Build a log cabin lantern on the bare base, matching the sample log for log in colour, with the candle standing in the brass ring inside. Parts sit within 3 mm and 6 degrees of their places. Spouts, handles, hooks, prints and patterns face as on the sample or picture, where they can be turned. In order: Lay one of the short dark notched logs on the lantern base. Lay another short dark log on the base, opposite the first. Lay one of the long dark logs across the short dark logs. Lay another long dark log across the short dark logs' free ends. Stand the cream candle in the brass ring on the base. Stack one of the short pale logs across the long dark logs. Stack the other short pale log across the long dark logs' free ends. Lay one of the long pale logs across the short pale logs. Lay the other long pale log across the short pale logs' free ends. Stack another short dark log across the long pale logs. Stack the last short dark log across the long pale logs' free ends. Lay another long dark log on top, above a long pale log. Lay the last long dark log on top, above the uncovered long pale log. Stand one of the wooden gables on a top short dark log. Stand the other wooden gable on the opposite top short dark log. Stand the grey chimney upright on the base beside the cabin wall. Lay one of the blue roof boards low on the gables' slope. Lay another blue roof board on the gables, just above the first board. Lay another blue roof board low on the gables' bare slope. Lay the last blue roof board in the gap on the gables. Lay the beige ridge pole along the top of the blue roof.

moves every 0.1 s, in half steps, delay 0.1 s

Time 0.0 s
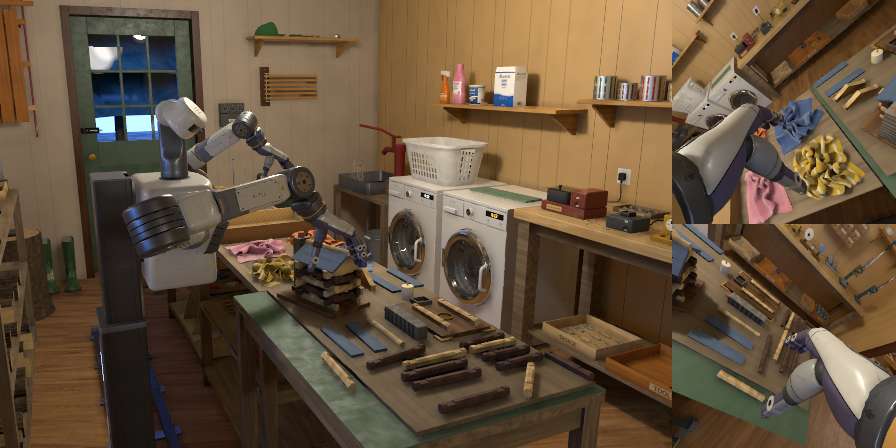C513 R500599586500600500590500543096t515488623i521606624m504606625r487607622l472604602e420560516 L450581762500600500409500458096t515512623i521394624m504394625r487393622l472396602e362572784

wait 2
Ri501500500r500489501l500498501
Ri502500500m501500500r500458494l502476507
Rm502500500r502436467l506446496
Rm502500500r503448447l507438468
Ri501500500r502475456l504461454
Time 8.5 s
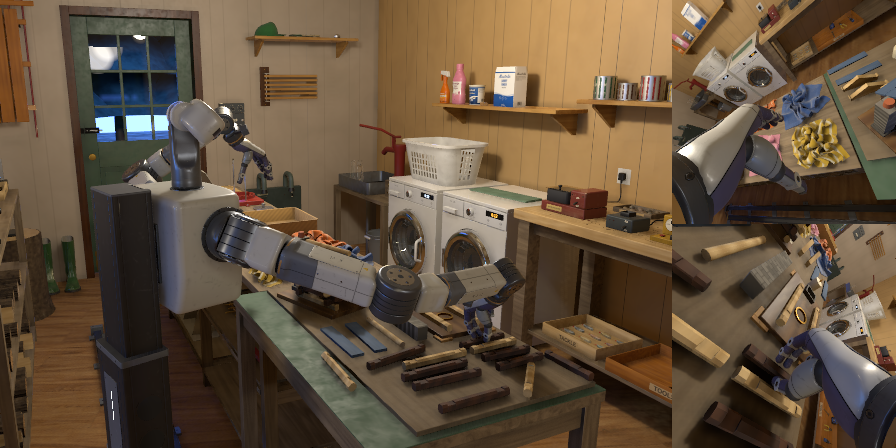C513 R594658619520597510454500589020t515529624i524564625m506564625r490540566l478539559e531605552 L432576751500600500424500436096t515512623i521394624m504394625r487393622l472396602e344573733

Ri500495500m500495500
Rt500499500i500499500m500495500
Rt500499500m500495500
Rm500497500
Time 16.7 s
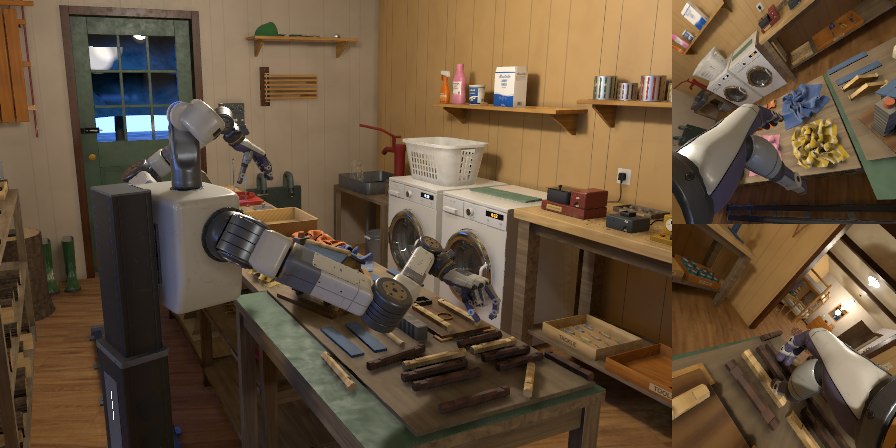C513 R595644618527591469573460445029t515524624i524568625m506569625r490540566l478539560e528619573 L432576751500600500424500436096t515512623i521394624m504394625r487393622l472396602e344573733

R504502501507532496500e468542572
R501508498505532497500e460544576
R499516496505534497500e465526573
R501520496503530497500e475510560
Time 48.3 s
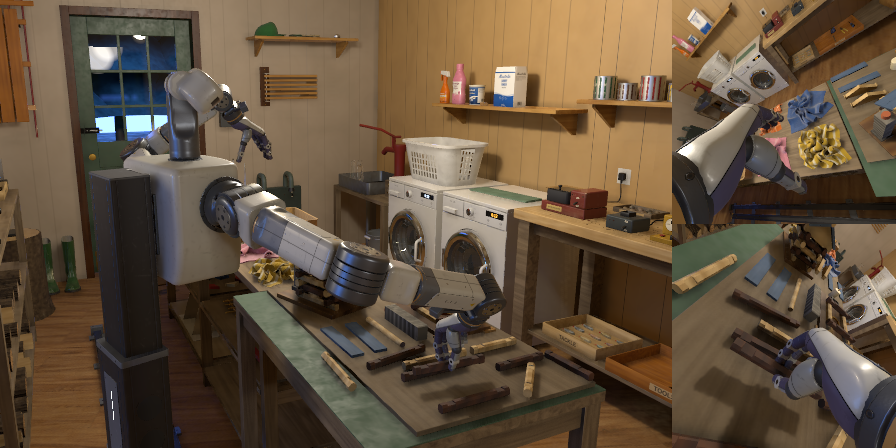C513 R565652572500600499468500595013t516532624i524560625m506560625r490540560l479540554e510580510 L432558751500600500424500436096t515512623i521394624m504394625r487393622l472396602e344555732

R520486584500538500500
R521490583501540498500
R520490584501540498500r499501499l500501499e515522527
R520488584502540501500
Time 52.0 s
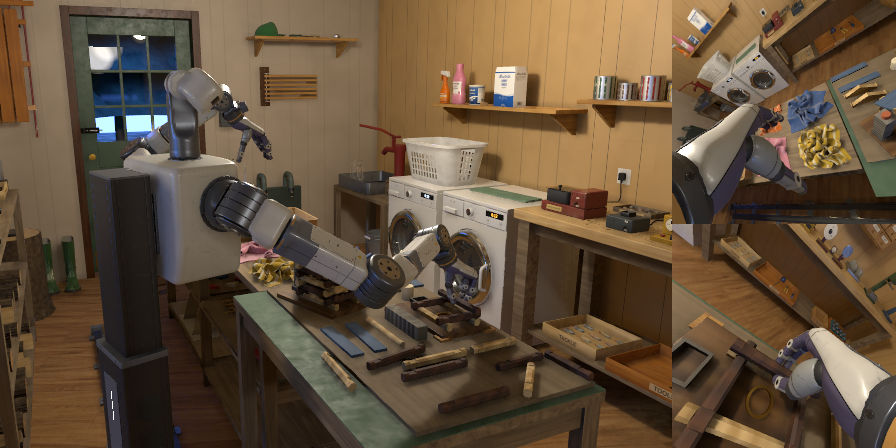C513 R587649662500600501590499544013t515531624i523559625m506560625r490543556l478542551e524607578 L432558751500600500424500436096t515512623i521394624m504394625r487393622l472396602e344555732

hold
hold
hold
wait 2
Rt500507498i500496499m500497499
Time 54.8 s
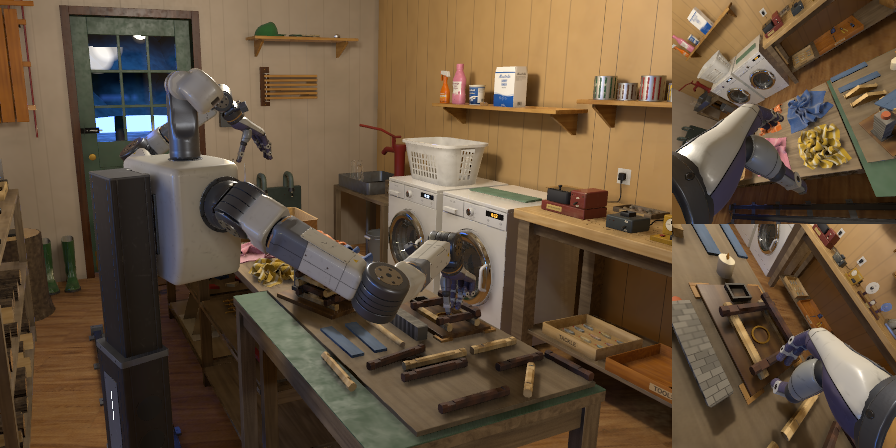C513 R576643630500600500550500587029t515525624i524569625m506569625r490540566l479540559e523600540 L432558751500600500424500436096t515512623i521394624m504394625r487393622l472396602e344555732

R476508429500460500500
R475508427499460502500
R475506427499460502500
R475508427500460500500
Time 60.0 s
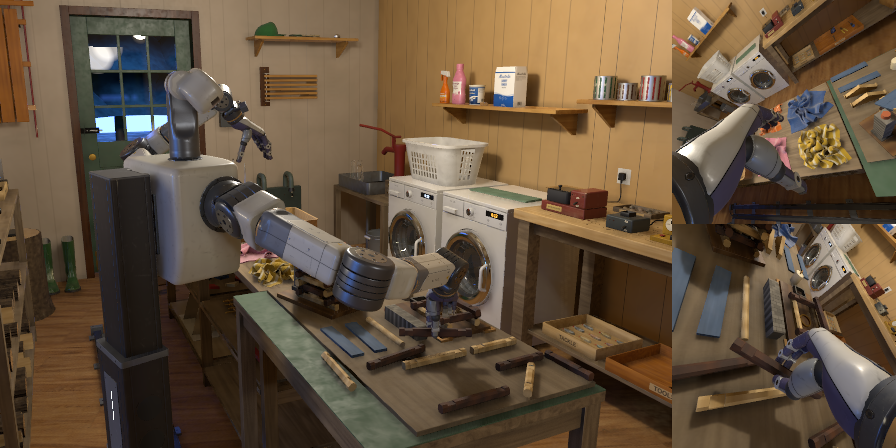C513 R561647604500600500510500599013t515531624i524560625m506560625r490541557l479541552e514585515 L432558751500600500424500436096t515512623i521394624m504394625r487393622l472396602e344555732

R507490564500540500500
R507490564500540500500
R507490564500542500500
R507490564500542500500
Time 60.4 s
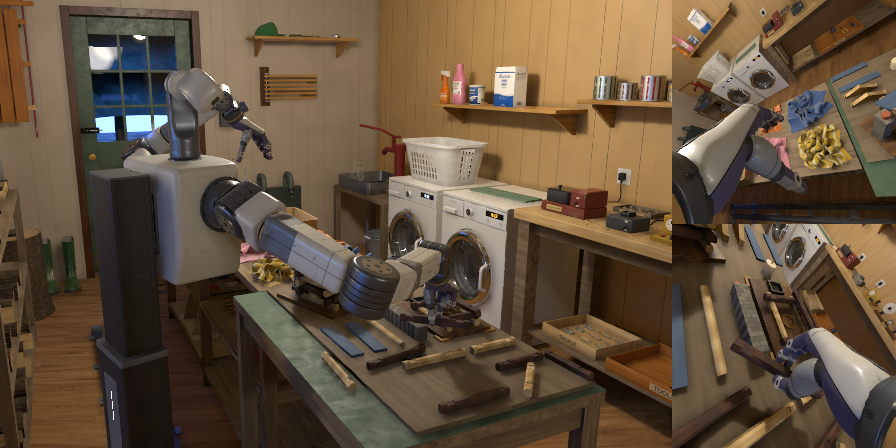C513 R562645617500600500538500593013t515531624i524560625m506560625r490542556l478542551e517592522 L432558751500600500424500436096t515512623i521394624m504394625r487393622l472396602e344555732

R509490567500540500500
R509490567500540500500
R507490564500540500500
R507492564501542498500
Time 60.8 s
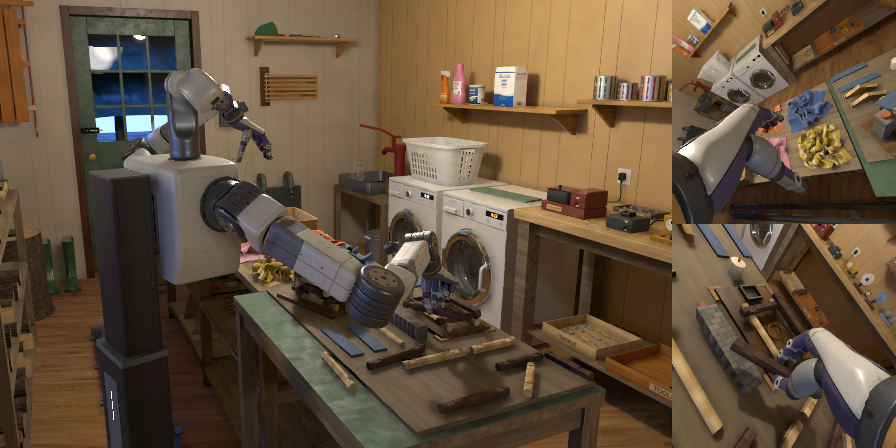C513 R564643631500600500563500578013t515531624i524560625m506560625r490542556l478542551e520601534 L432558751500600500424500436096t515512623i521394624m504394625r487393622l472396602e344555732

R507492564501542498500
R507496564500540500500
R506502560500536500500
R506510547500528500500
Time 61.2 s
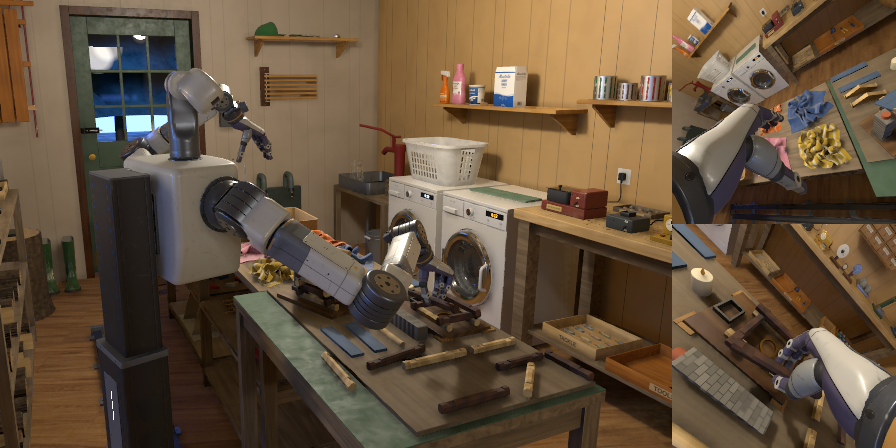C513 R566641644500600500583500556013t515531624i524560625m506560625r490542556l478542551e522608551 L432558751500600500424500436096t515512623i521394624m504394625r487393622l472396602e344555732

R504520532500518500500
R502522515500510500500
R499514504
R500504500
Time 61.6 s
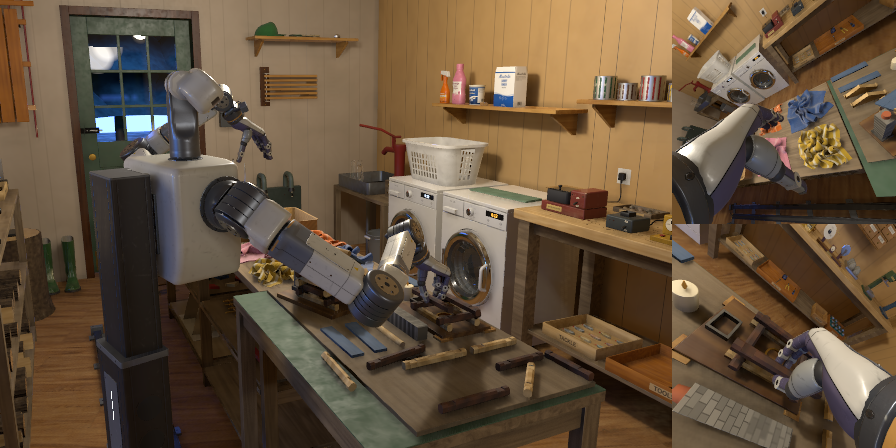C513 R566645652500600500590500543013t515531624i524560625m506560625r490542556l478542551e522611561 L432558751500600500424500436096t515512623i521394624m504394625r487393622l472396602e344555732

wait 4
R500500500
hold
hold
R500506500
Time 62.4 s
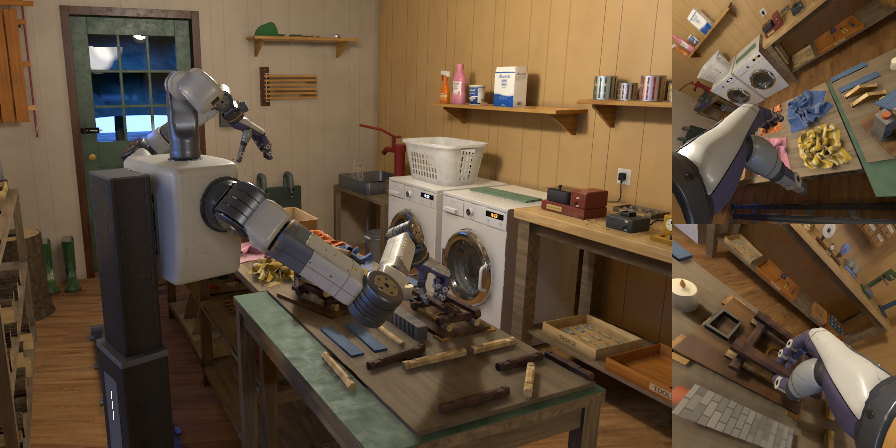C513 R566645652500600500590500543013t515531624i524560625m506560625r490542556l478542551e521612561 L432558751500600500424500436096t515512623i521394624m504394625r487393622l472396602e344555732

R499512502501500498500
R501516502
R501514502502500499500
hold
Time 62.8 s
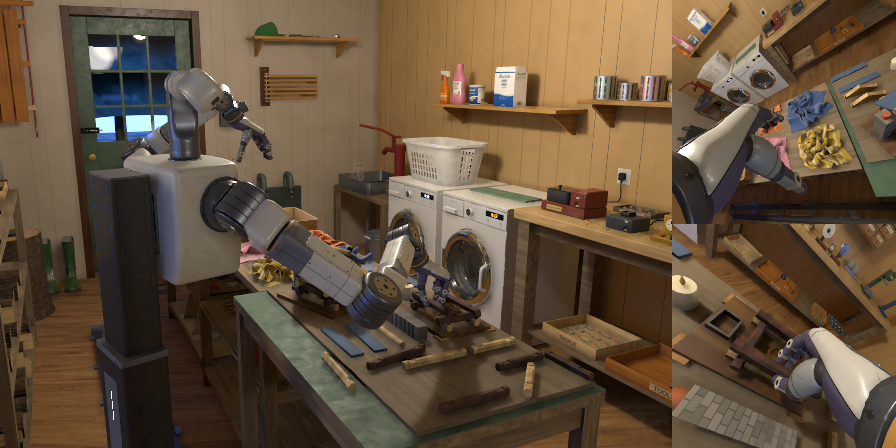C513 R567647652501600501590499543013t515531624i524560625m506560625r490542556l478542551e521613562 L432558751500600500424500436096t515512623i521394624m504394625r487393622l472396602e344555732

R500504500501502498500
R501506498
R500512500500500500500
R500510500
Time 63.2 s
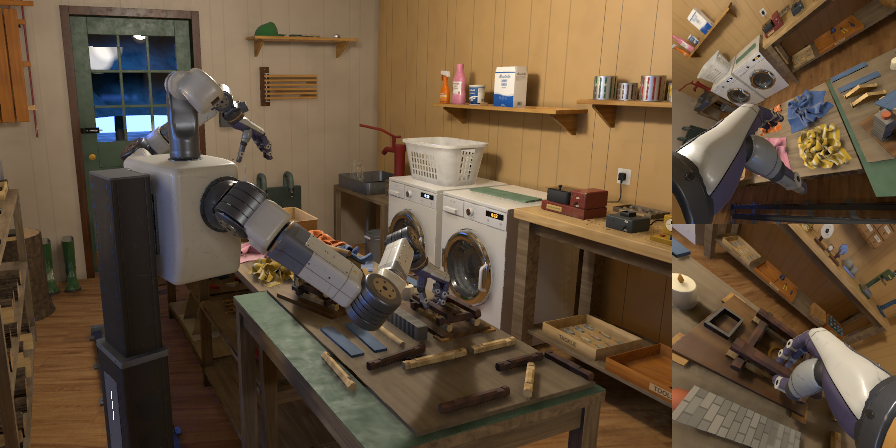C513 R567649652502600501591498542013t515531624i524560625m506560625r490542556l478542551e520613561 L432558751500600500424500436096t515512623i521394624m504394625r487393622l472396602e344555732

R500506500
R500502500
hold
Rt501513496m500494498r500501499
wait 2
Rt501507498i499496499m500497499
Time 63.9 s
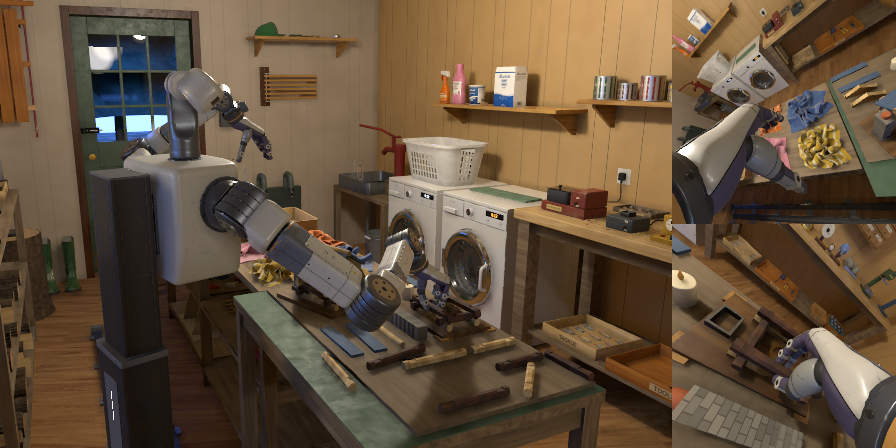C513 R567650652501600502590498543014t515531624i524560625m506560625r490543556l478542551e520614561 L432558751500600500424500436096t515512623i521394624m504394625r487393622l472396602e344555732

Rt500499500i500499500m499500500r500499500
Rt500498500i500502500m500502500
Rt500496500i500504500m500504500
Rt500490500i500513500m500513500r500499502l500499501
Rt500482500i500519500m500519500r500499503l501497503
Rt500487501r500499507l500498505
Rl500499503
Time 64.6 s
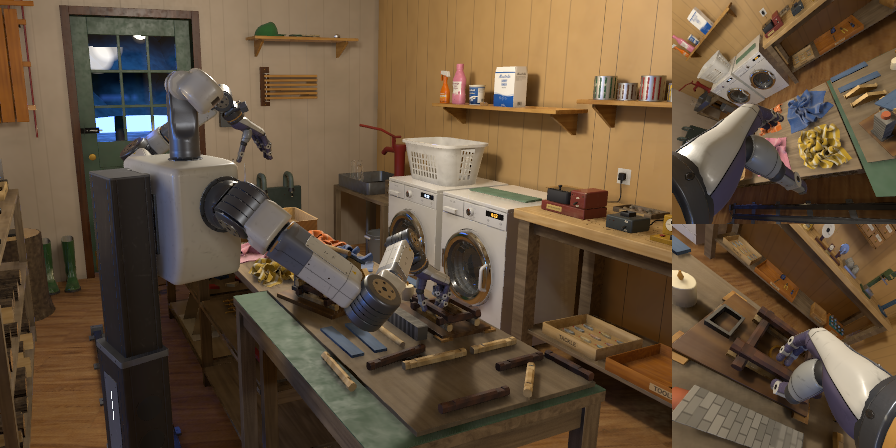C513 R567650652501600502590498543036t515521624i524572626m506572626r490541558l478540552e520614561 L432558751500600500424500436096t515512623i521394624m504394625r487393622l472396602e344555732

Rl500500502
Rr500500502l501500502
Rr500500502
Rr500500502
Rr500500502l500500502
hold
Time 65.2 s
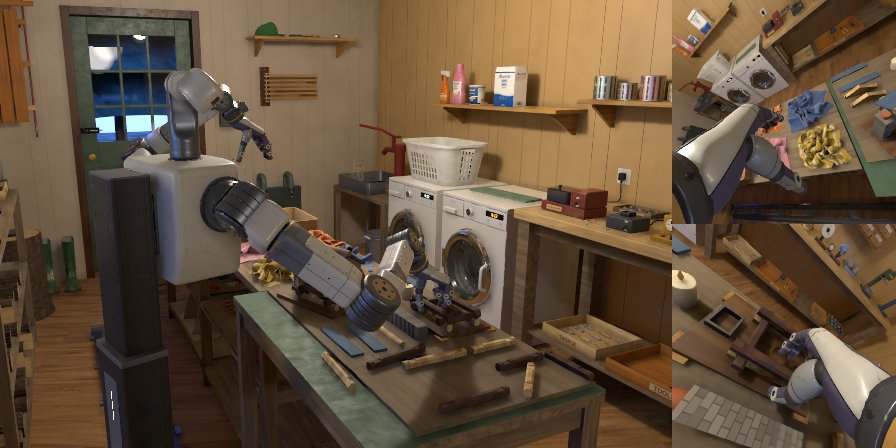C513 R567650652501600502590498543052t515513625i524580625m506581625r490540565l479539558e520614561 L432558751500600500424500436096t515512623i521394624m504394625r487393622l472396602e344555732

R500492500l500500502
R499476502
R498462514499492498500e514482508
R493460531497480497500
R489468549495472496500
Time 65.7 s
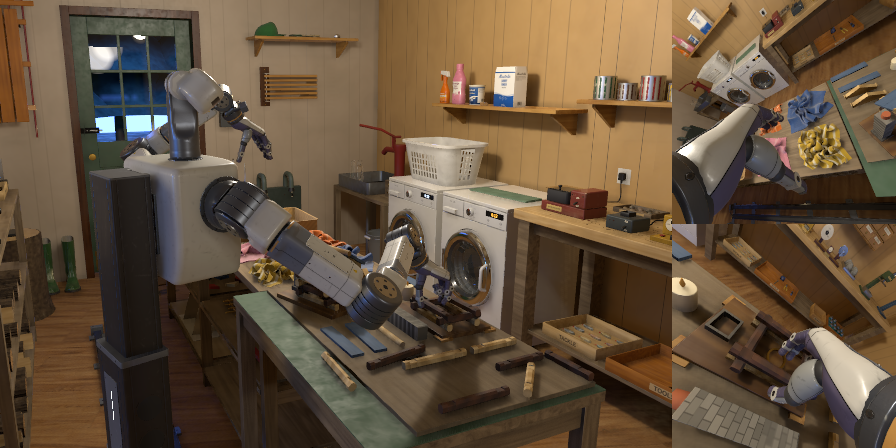C513 R567646653502600501590498544052t515513625i524580625m506581625r490540566l479539559e521612562 L432558751500600500424500436096t515512623i521394624m504394625r487393622l472396602e344555732

R485480560495466495500
R484490564495464495500
R485496562495464495500
R485498562495464495500
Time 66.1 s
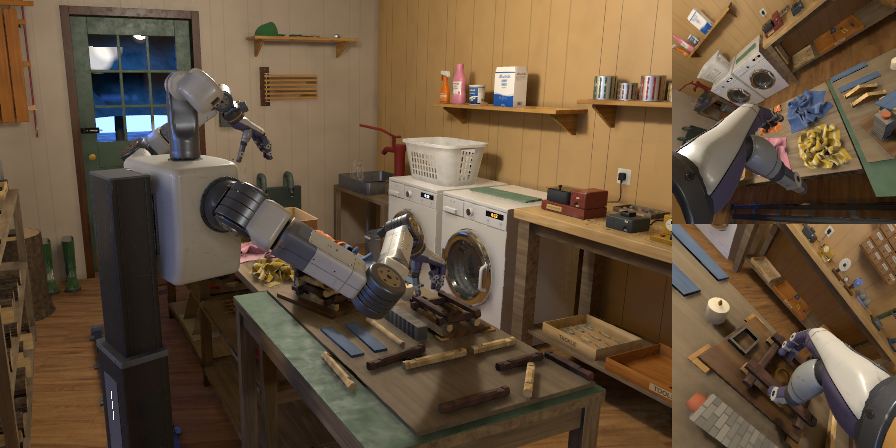C513 R564641664505600498577497563052t515513625i524580625m506581625r490540566l479539559e523609569 L432558751500600500424500436096t515512623i521394624m504394625r487393622l472396602e344555732

R485500562496464493500
R484500564496462493500
R484502564495462495500
R485502562495464495500
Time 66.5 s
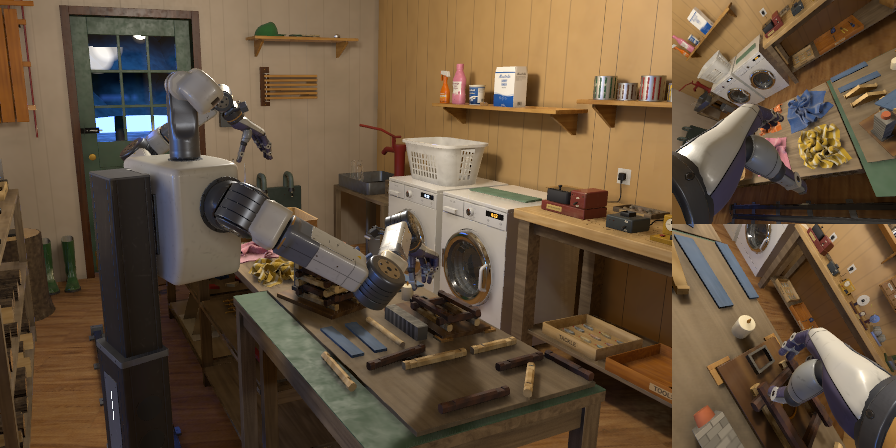C513 R561641677511599497558496581052t515513625i524580625m506581625r490540566l479539559e524608579 L432558751500600500424500436096t515512623i521394624m504394625r487393622l472396602e344555732

R485502560495464495500
R485502562495464495500
R485502562498464493500
R485506560498466493500
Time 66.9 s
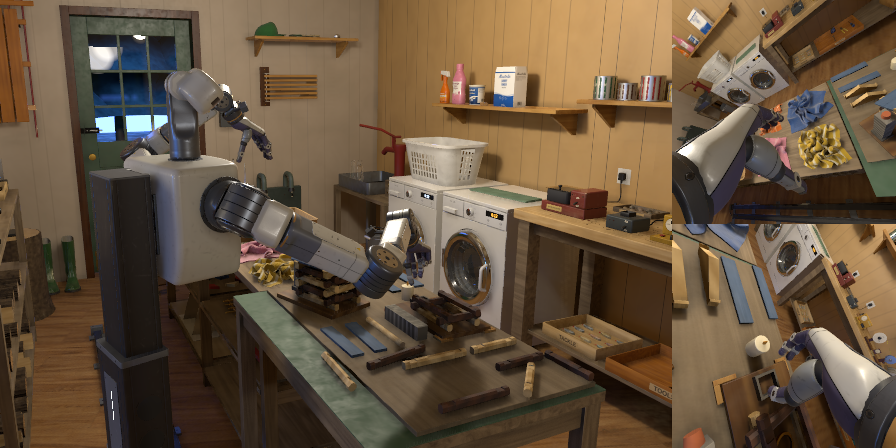C513 R558641690515599496535498594052t515513625i524580625m506581625r490540566l479539559e523605590 L432558751500600500424500436096t515512623i521394624m504394625r487393622l472396602e344555732

R487510555495468495500
R490514545497474495500
R492520529499482498500
R496520513499490498500
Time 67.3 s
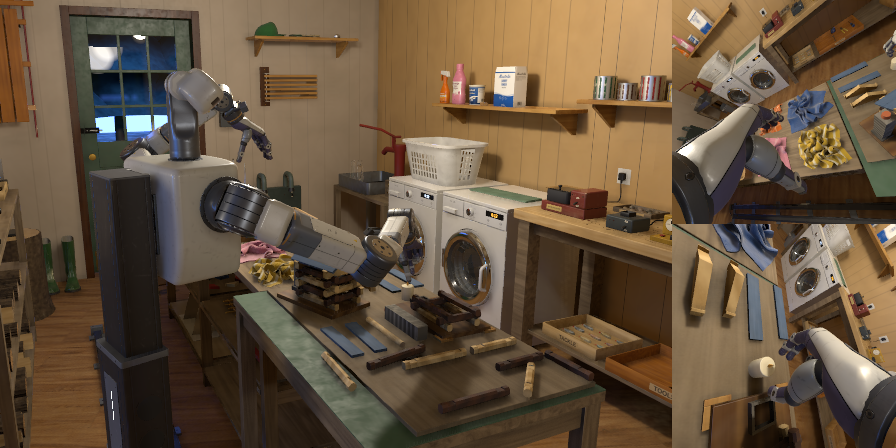C513 R556643701520598498513500599052t515513625i524580625m506581625r490540566l479539559e521602600 L432558751500600500424500436096t515512623i521394624m504394625r487393622l472396602e344555732

hold
R499504502
hold
hold
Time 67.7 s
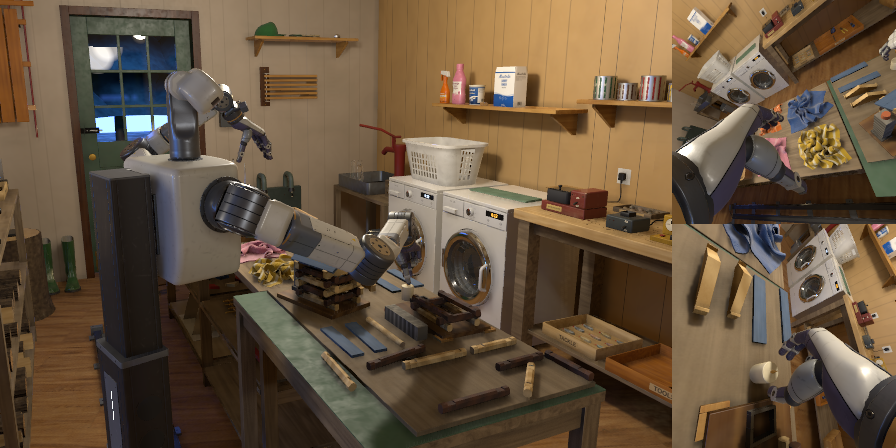C513 R555646703521598498508500600052t515513625i524580625m506581625r490540566l479539559e520602602 L432558751500600500424500436096t515512623i521394624m504394625r487393622l472396602e344555732

hold
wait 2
R499512498
R497524497501500502500
R499534498
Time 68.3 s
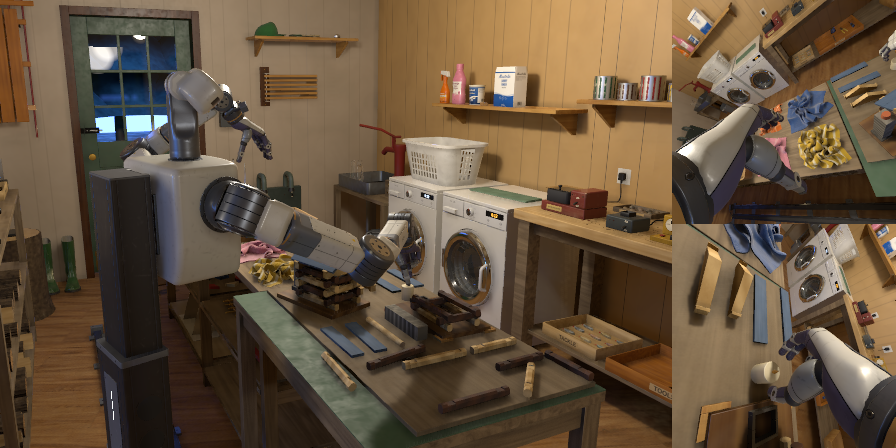C513 R555648703521598498508500600052t515513625i524580625m506581625r490540566l479539559e520602602 L432558751500600500424500436096t515512623i521394624m504394625r487393622l472396602e344555732

R500536500
R500532500
R500522500
R500510500
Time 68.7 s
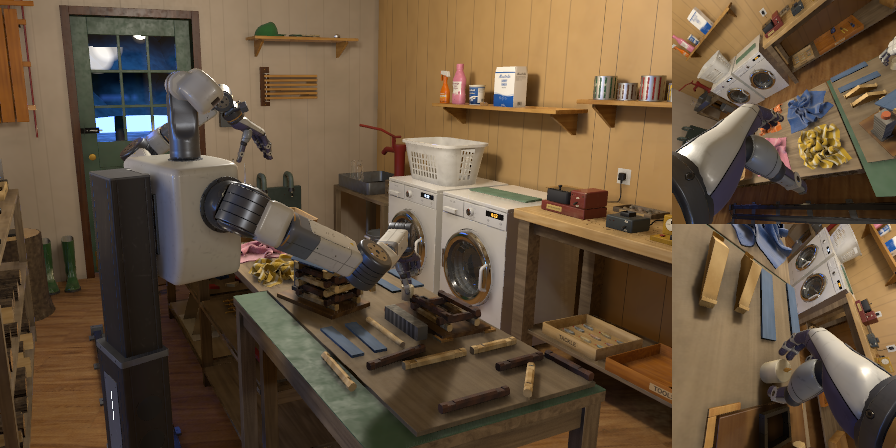C513 R555654703520598499508500600052t515513625i524580625m506581625r490540566l479539559e518605602 L432558751500600500424500436096t515512623i521394624m504394625r487393622l472396602e344555732

hold
hold
Rt500505500i500495500m500495500
hold
Rt500505500i500495500m500495500
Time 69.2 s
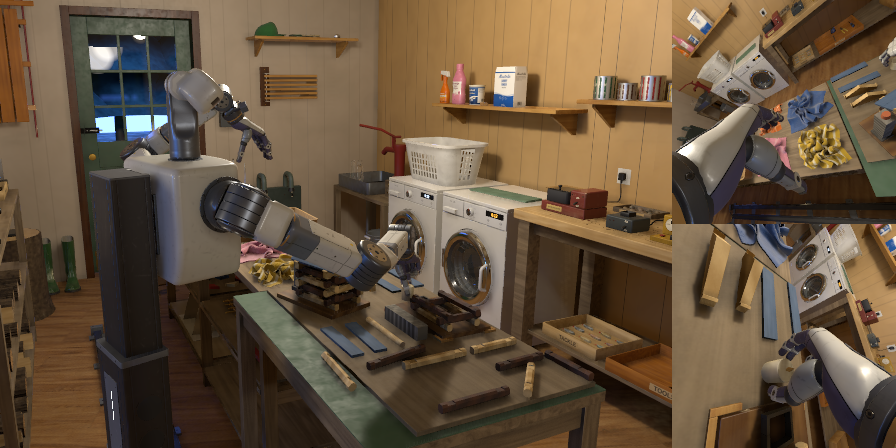C513 R555655703520598499508500600048t515515625i524578625m506578625r490540566l479539559e518606602 L432558751500600500424500436096t515512623i521394624m504394625r487393622l472396602e344555732

Rt500505500i500495500m500495500
Rt500505500i500495500m500495500
Rt500505499i500495500m500495500
Rt500506499i500495500m500495500
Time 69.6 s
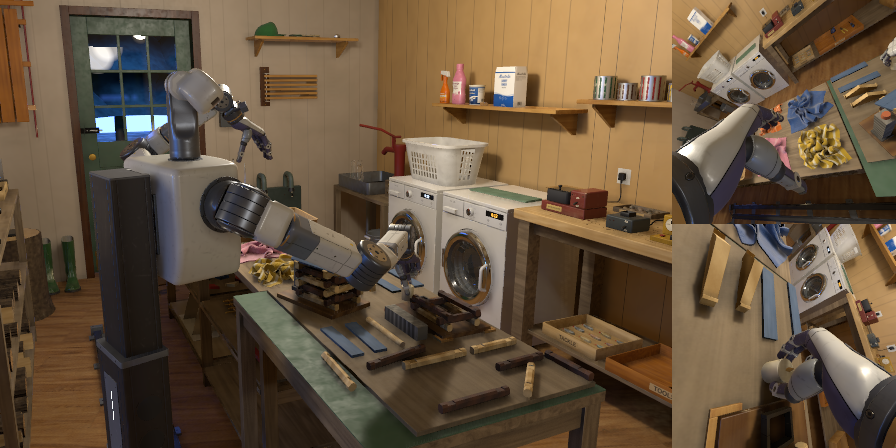C513 R555655703520598499508500600036t515521625i524572625m506572625r490540566l479539559e518606602 L432558751500600500424500436096t515512623i521394624m504394625r487393622l472396602e344555732

Rt500501500i500495500m500499500
Rt500502499i500499499m500498499
Rt500508498i499497499m500496498r500500499l500500499
Rt501514497i499496499m500494498r500500497l501500497
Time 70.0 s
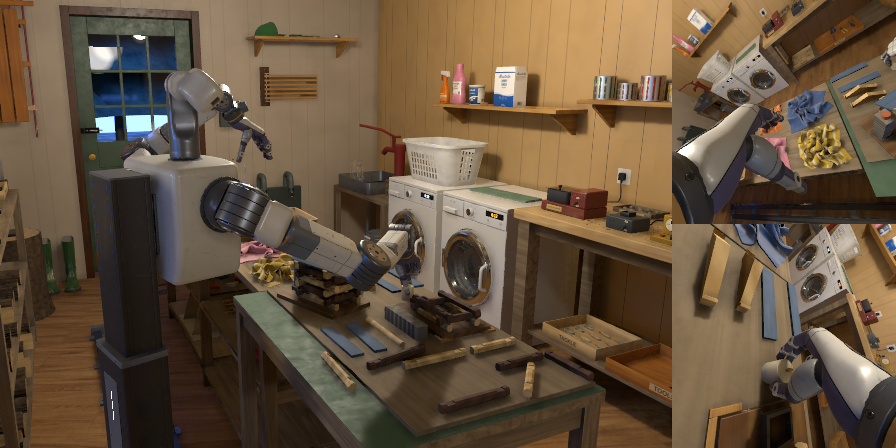C513 R555655703520598499508500600034t515521625i524569626m506571626r490540566l479539559e518606602 L432558751500600500424500436096t515512623i521394624m504394625r487393622l472396602e344555732

Rt501511498m500496499
R500498500r500500497
R500484500m500495498r500500497l501500497e507488498
R501466498
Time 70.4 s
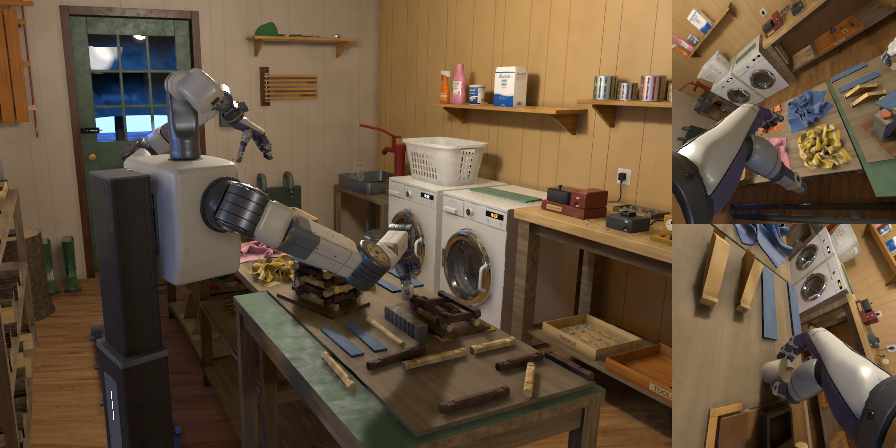C513 R555655703520598499508500600032t515523624i524570625m506571625r490540563l479539557e518606602 L432558751500600500424500436096t515512623i521394624m504394625r487393622l472396602e344555732

R505444491500498500500r500500497
R508432477500494500500m500495499r500500497l500500498
R521436454500486500500
R532452428500478500500
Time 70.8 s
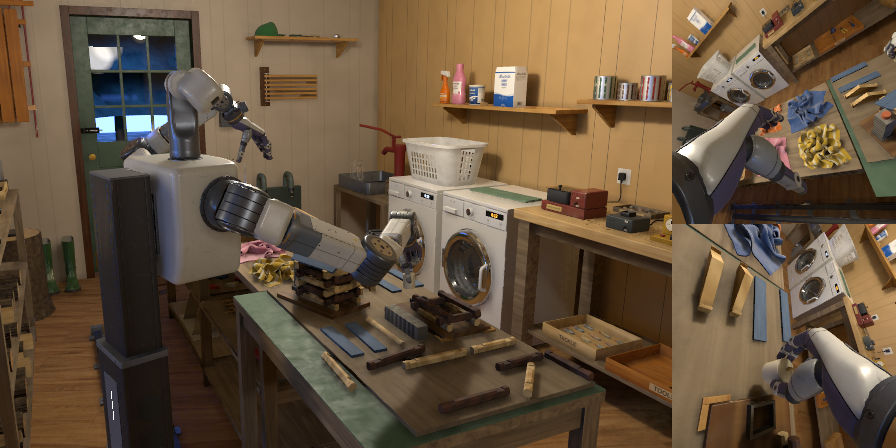C513 R556643700520598499505500600032t515523624i524570625m506570625r490540559l479539553e521602600 L432559751500600500424500436096t515512623i521394624m504394625r487393622l472396602e344555732

R541472412500472500500t500511498i499495499r500501498l500501499
R543488406500470500500t501512497i499494498m500494498l500501499
R543498404498470499500t501514497i499493498m500493498
R543500404498470499500r499501499l500501499
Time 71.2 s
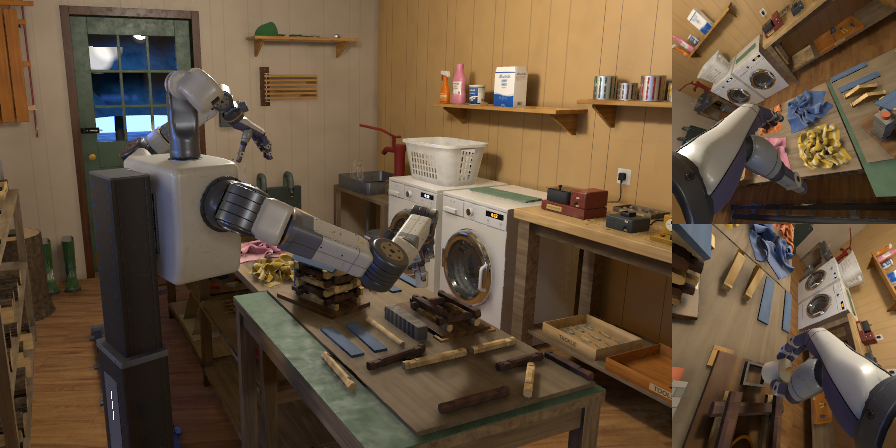C513 R564638682521598503486500599031t515523624i524569625m506570625r490541557l479540552e527600585 L432558751500600500424500436096t515512623i521394624m504394625r487393622l472396602e344555732

R543504404499468502500t501511498i499495499m500494498
R542510408499470502500t500510498m500495498r499501499l500501499
R537526419500474500500t500509498i500496499r500501499l500501499
R530538436500480500500m500495499r500502499
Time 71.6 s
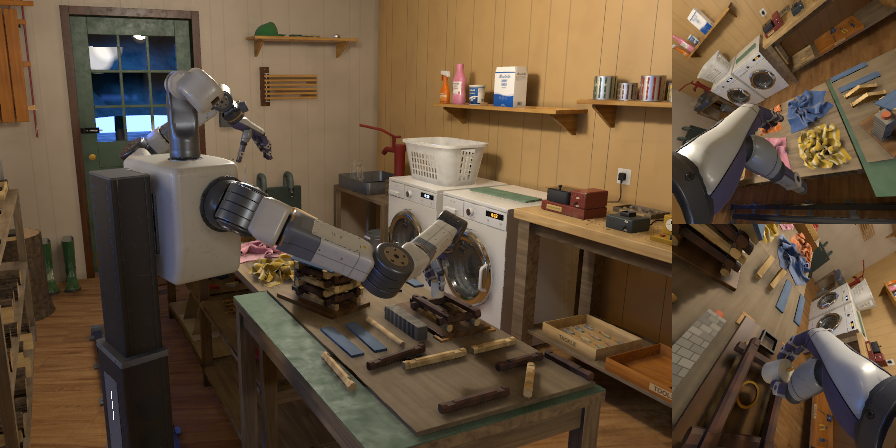C513 R572639665519598507467500594032t515523624i523569625m506570625r490542557l478541551e529599573 L432558751500600500424500436096t515512623i521394624m504394625r487393622l472396602e344555732

R518540464500488500500
R508536488
R500524500
R499510502498500499500
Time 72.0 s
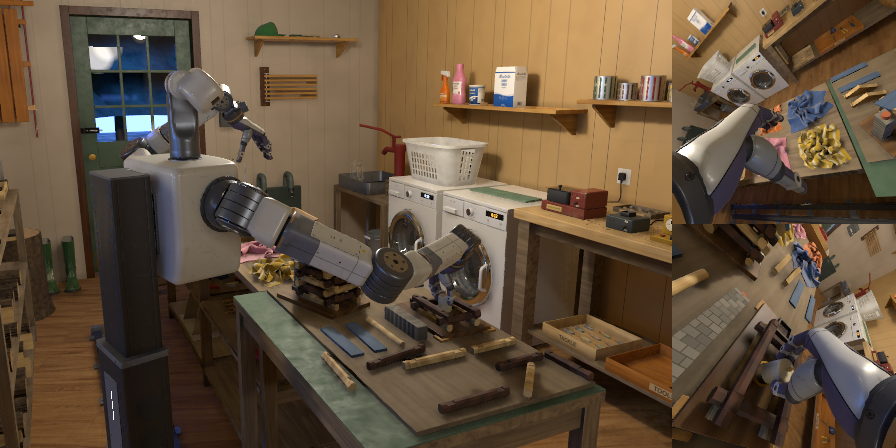C513 R576647656519598509458499591032t515523624i524569625m506570625r490543556l478542550e528601570 L432558751500600500424500436096t515512623i521394624m504394625r487393622l472396602e344555732

R500502500
hold
hold
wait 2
R500506500502500501500e503496497
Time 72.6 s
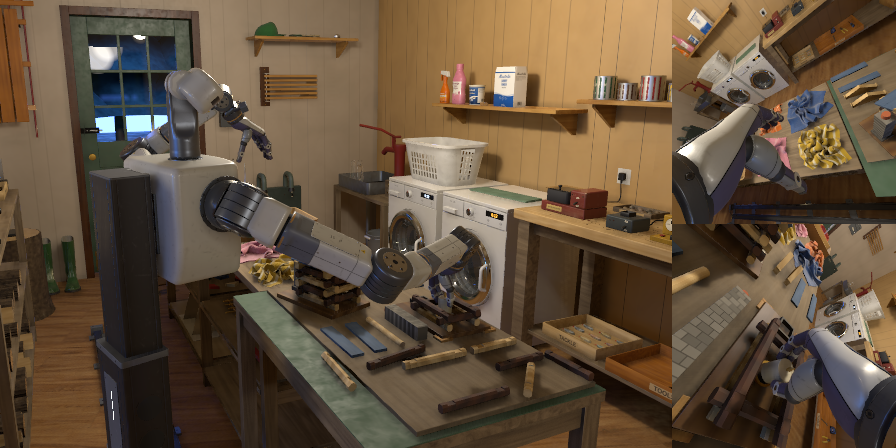C513 R576648656519598509458500591032t515523624i524569625m506570625r490543556l478542550e528602571 L432558751500600500424500436096t515512623i521394624m504394625r487393622l472396602e344555732

R502514499501500502500
R502516499501500502500
R500514500
R500512500
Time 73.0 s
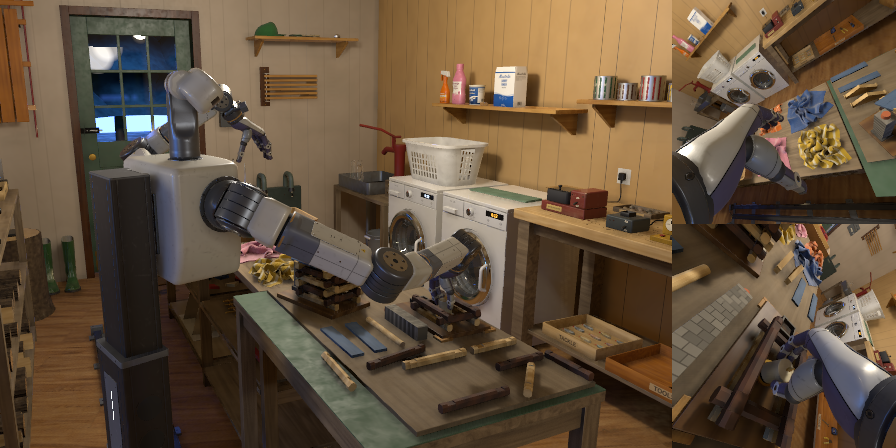C513 R576650656518598509458499591032t515523624i524569625m506570625r490543556l478542550e528601571 L432558751500600500424500436096t515512623i521394624m504394625r487393622l472396602e344555732

R500508500
hold
R500502500
R500502500
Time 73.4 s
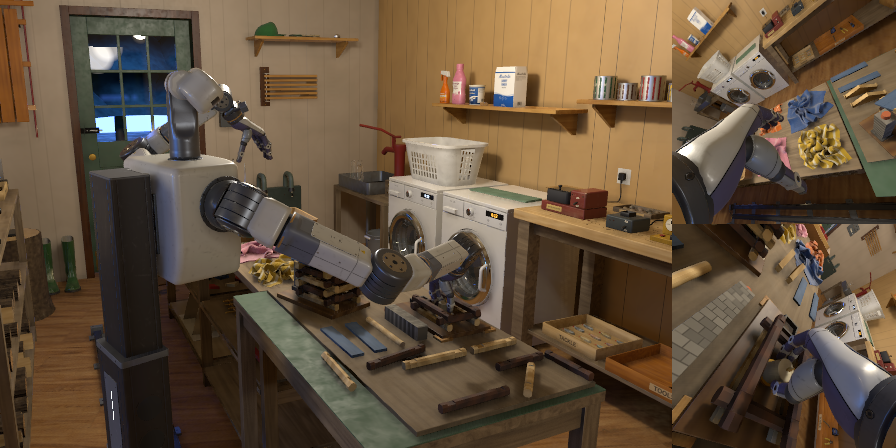C513 R576652656518598510458499591032t515523624i524569625m506570625r490543556l478542550e527602571 L432558751500600500424500436096t515512623i521394624m504394625r487393622l472396602e344555732

Rt502510498
hold
hold
hold
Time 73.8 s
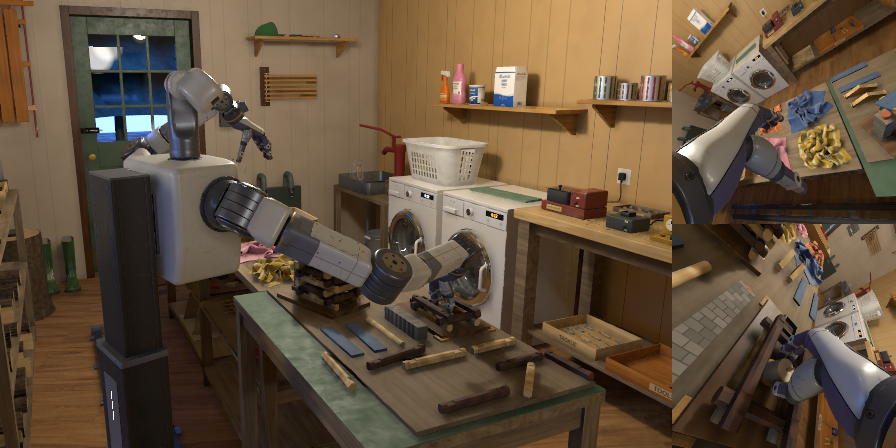C513 R576652656518598510458499591032t515523624i524569625m506570625r490543556l478542550e527602571 L432558751500600500424500436096t515512623i521394624m504394625r487393622l472396602e344555732

Rt500505499i499498500m500498499
Rt499500500i500499500m500499500
Rt500498500i500502500m500502500
Rt500496500i500504500m500504500
Rt500492500i500509500m500509500r500499502l500499501
Rr500496504l501498505
Rt500496500r500499505l500499504
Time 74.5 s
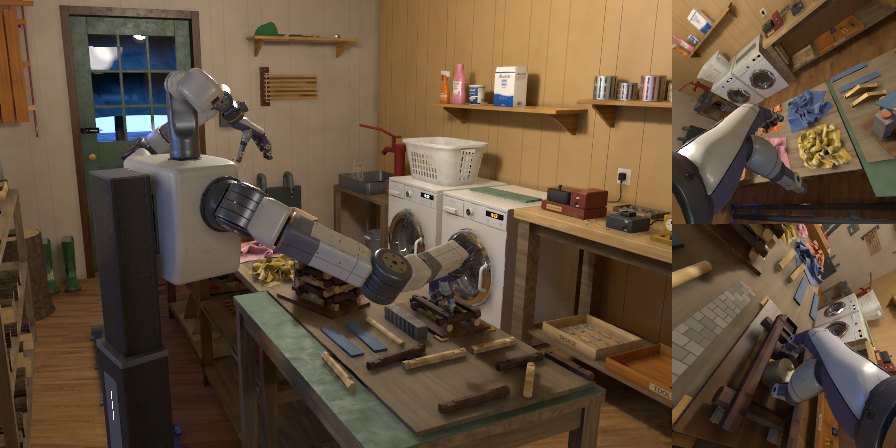C513 R576652656518598510458499591041t515519624i524574625m506575625r490543556l478542551e527602571 L432558751500600500424500436096t515512623i521394624m504394625r487393622l472396602e344555732

Rm500501500r500499503l501498504
Rr500501504l500499504
Rl501499504
Rr500501503
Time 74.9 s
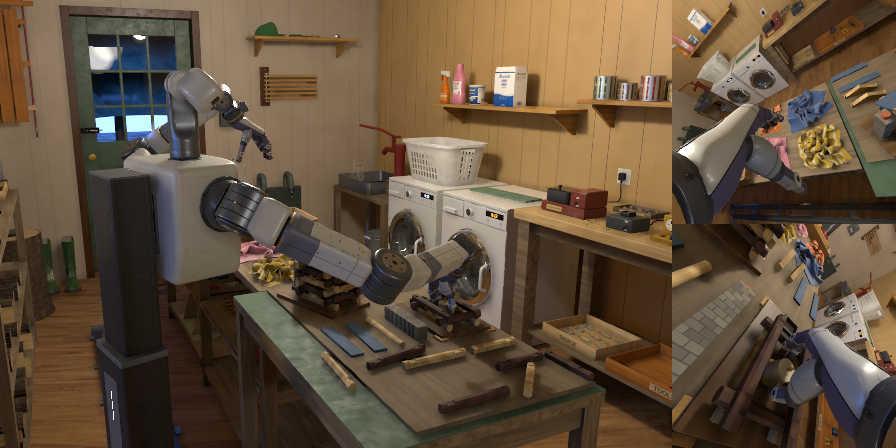C513 R576652656518598510458499591050t515515624i524579625m506580626r490541561l478539556e527602571 L432558751500600500424500436096t515512623i521394624m504394625r487393622l472396602e344555732

Rr500500502
R500490500l500500501
R500472500r500499501
R501448496500504500500r500499501
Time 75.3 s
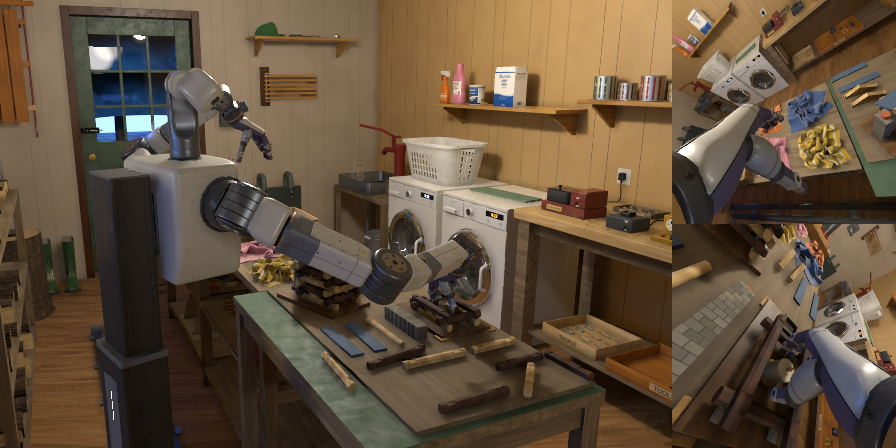C513 R576651656518598510458499591050t515515624i524579625m506579626r490541565l479539559e527602571 L432558751500600500424500436096t515512623i521394624m504394625r487393622l472396602e344555732

R504430487500510500500
R509434474500518500500
R515460461500530500500r500500501
R517488453500536500500
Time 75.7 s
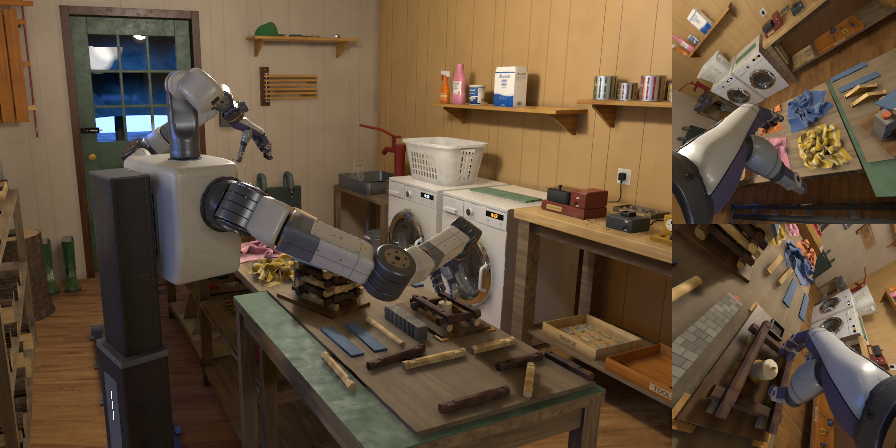C513 R577639654519598508464499593050t515515624i524579625m506579626r490540565l478539559e529598566 L432558751500600500424500436096t515512623i521394624m504394625r487393622l472396602e344555732

R520502450500540500500
R520508450500540500500
R520508450500540500500
R518508449498540499500
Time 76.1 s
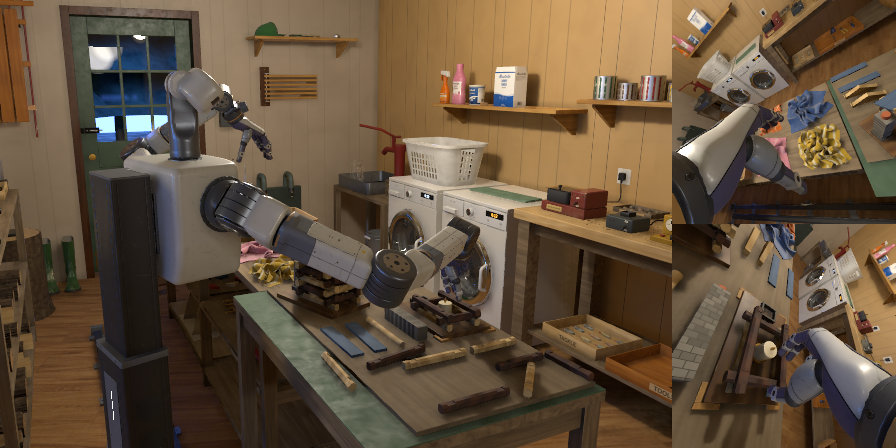C513 R581638643520598503491499600050t515515624i524579625m506579626r490540566l478539559e528598554 L432558751500600500424500436096t515512623i521394624m504394625r487393622l472396602e344555732

R518506449498538499500
R520506450500538500500
R520508450500540500500
R521508448500540500500
